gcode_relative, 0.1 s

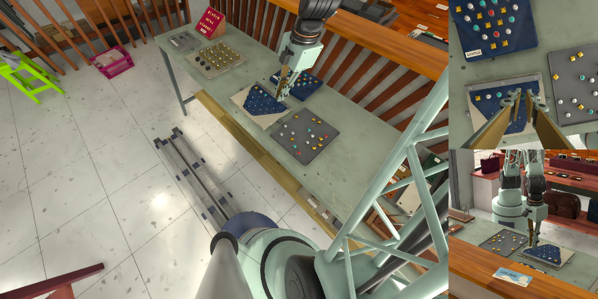R 642 306 939, -1 -1 -100, -60 -80 1, 14. Camera 34 243 1457, 38 24 -89, 52 -85 0

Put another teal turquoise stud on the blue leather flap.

G91 G1 X4.5 Y9.2 Z-3.1 A0.0 B0.1 C4.0 S0.0
